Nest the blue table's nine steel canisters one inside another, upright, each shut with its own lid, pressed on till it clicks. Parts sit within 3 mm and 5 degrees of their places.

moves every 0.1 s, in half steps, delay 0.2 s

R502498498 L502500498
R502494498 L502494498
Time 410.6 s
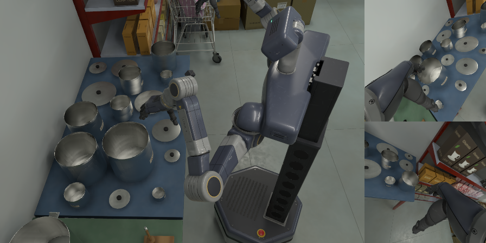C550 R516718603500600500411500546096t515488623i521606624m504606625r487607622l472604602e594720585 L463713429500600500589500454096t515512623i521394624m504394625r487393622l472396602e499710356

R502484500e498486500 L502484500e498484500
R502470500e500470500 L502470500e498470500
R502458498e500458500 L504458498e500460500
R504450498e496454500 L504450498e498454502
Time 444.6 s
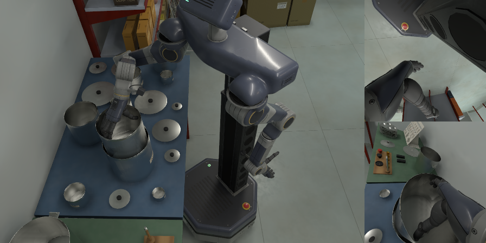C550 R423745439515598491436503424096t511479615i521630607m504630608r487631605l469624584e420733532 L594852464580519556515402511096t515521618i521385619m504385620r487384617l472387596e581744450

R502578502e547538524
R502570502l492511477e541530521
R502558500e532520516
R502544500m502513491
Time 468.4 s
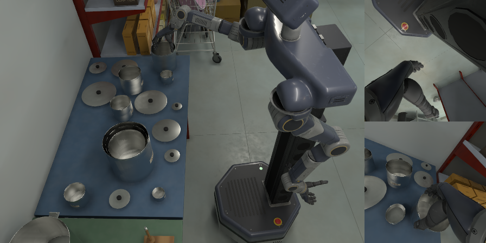C550 R453766604493598480407501536085t515497624i521597626m504597625r487598622l473594607e552730579 L641852422598519511519402502096t515521618i521385619m504385620r487384617l472387596e623744416

R495502525
R499498506
hold
hold
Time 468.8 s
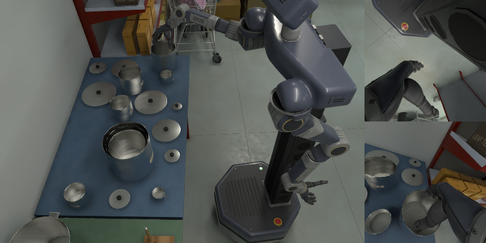C550 R451767612491598481410500544085t515497624i521597626m504597625r487598622l473594607e550729579 L641852422598519511519402502096t515521618i521385619m504385620r487384617l472387596e623744416

hold
hold
R500514498
R500532498
R502548498500502500500
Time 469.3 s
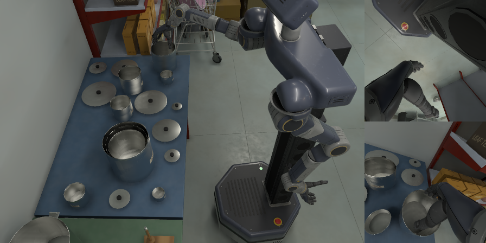C550 R451768612491598481410500544085t515497624i521597626m504597625r487598622l473594607e550730579 L641852422598519511519402502096t515521618i521385619m504385620r487384617l472387596e623744416

R502558498
R502554498
R502542498e499510492
R502528498
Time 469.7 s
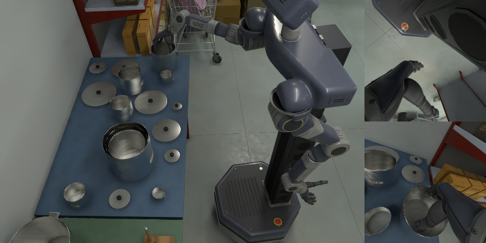C550 R451780611491598481410500545085t515497624i521597626m504597625r487598622l473594607e549735576 L641852422598519511519402502096t515521618i521385619m504385620r487384617l472387596e623744416

R502518500
R500508498
R500500498
hold
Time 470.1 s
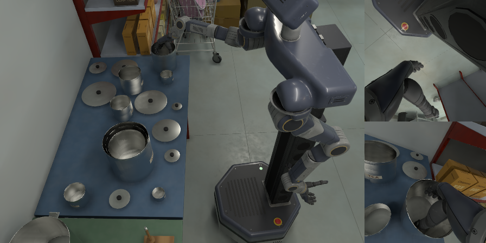C550 R451785611491598481410500545085t515497624i521597626m504597625r487598622l473594607e549736575 L641852422598519511519402502096t515521618i521385619m504385620r487384617l472387596e623744416

hold
hold
hold
R502496498
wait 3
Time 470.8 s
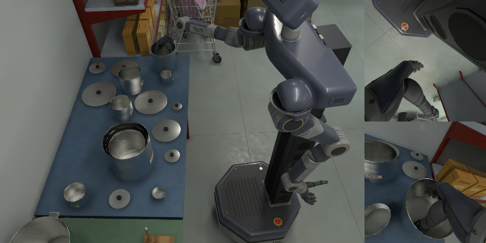C550 R451785611491598481410500545085t515497624i521597626m504597625r487598622l473594607e549736575 L641852422598519511519402502096t515521618i521385619m504385620r487384617l472387596e623744416

R504498498t500491499i500506500m500509500r500509500l499506497
R505498495t500483494i500517494m500517496r500517496l499514492
R507498495t500481492i500523489m500520492r500519492l498523485
R509498495t504470482i500527483m500526484r500524484l496528477
R509498495t506461472i500519487m500525483r500523484l496521480
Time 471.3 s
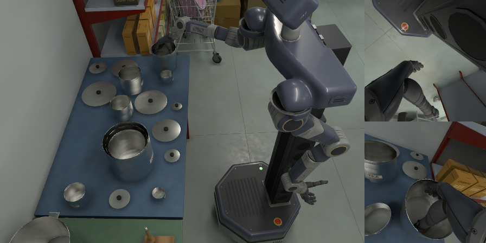C550 R452785611491598481410500545096t514493624i521607623m504605625r488608621l473600604e550736575 L641852422598519511519402502096t515521618i521385619m504385620r487384617l472387596e623744416

R507498495t505452465i501515488m500523484r500520485l495517482
R507498495t505444457i502514488m500520485r500516487l495514484
R507496495t506441454i502515487m500523484r499518486l495514483
R505496495t508441455i503516487m500526482r499517486l495514483
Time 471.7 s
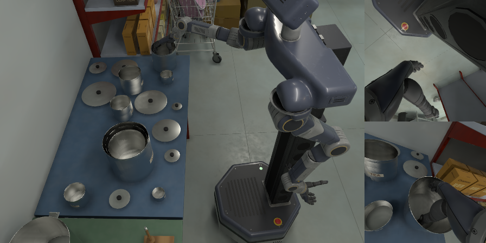C550 R454785610491598481410500545096t506505624i519621612m504616614r489621610l472616593e552737574 L641852422598519511519402502096t515521618i521385619m504385620r487384617l472387596e623744416

Rt511440456i504517487m501528481r498518485l495513482
R500492498500500496500t512438456i504516488m501528481r499517486l495513483
R498490500497500492500t514437456i505516489m502527481r499516487
R498488500495500489500t515434456i506514490m502526482r499515487
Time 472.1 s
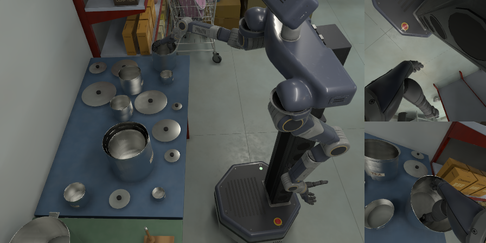C550 R454785610491598481411501545096t506511625i519626607m503622610r488627606l471620588e552737575 L641852422598519511519402502096t515521618i521385619m504385620r487384617l472387596e623744416

R500486498494500487500t516433456i507513491m503525482r499514488
R500480498497500492500t518432456m503525482l496509487
R502480498t520432455i508512491l496509487
Rt522431455i509511492m504523481r498511490
